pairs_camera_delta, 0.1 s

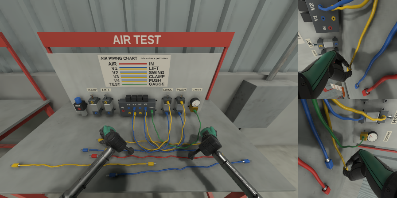R 366 237 564, 77 49 41, -12 -52 84, 1, tips 15 35 124, 16 58 126, 7 44 70, -10 41 62, -21 40 55. L -266 234 569, -77 53 36, -3 53 -85, 1, tips 15 -35 124, 16 -59 126, 7 -43 69, -10 -41 61, -21 -40 55. Base. Head 0 30. Camera 1395, 0 -84 -54

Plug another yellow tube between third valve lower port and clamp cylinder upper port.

R: position x=-3 y=+4 z=-51 rotation rx=-5.5 ry=-2.8 rz=-3.0 grip=-1 thumb thumb_x=+2 thumb_y=+20 thumb_z=-7 index index_x=+3 index_y=-19 index_z=-8 middle middle_x=+0 middle_y=+0 middle_z=-3 ring ring_x=+0 ring_y=+0 ring_z=-3 little little_x=+0 little_y=+0 little_z=-2 | L: position x=+3 y=+4 z=-54 rotation rx=-5.0 ry=+2.4 rz=+4.5 grip=-1 thumb thumb_x=+1 thumb_y=-12 thumb_z=-4 index index_x=+2 index_y=+12 index_z=-5 middle middle_x=+0 middle_y=+0 middle_z=-3 ring ring_x=+0 ring_y=+0 ring_z=-3 little little_x=+0 little_y=+0 little_z=-2 | base forward=+0 left=+0 turn_left=+0.0 | head pan=+0.2 tilt=-0.1
